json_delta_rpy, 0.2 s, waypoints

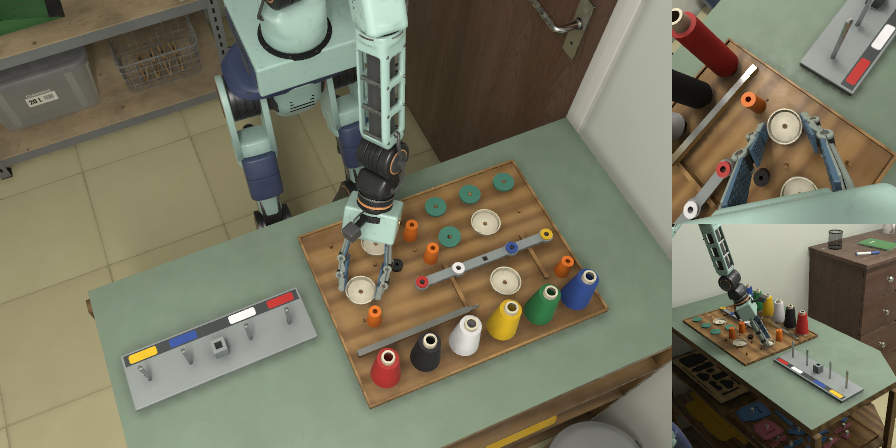R 515 -59 35, 36 -28 -89, -61 -79 -1, 57. Base. Camera 993 -283 1221, -45 17 -87, 38 93 -2

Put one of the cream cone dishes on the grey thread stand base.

{"arm": {"position": {"x": -0.8, "y": -2.1, "z": 23.0}, "rotation": {"roll": 0.0, "pitch": 0.5, "yaw": 0.0}, "grip": 0.38}}
